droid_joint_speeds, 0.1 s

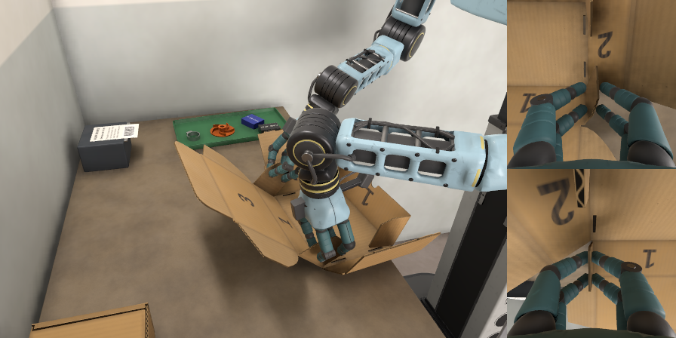R joints -3 19 -36 102 -5 -60 -55, 449 -111 65, 55 7 -83, -13 99 0, 0, tips 19 -7 129, 19 5 130, -19 5 129, -19 -7 129. L joints 27 14 -40 76 34 -98 -50, 433 126 69, -19 -2 -98, -12 99 0, 17, tips 18 19 130, 19 -15 129, -19 -14 129, -19 15 129. Torso joints 819. Base. Camera 666 579 554, -19 -81 -55, -97 23 -1

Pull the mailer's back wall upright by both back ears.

[0.00, 0.00, 0.00, 0.00, 0.00, 0.00, 0.00, 1.00, 0.000, 0.000, 0.000, 0.000, 0.000, 0.000, 0.000, 0.000, 0.000, 0.000, 0.000, 0.000, 0.00, -0.02, -0.01, -0.01, -0.01, 0.01, 0.01, 0.86, 0.000, 0.011, 0.007, 0.000, -0.018, 0.014, 0.000, -0.025, 0.014, 0.000, 0.018, 0.014, 0.000, 0.000, 0.000, 0.00]
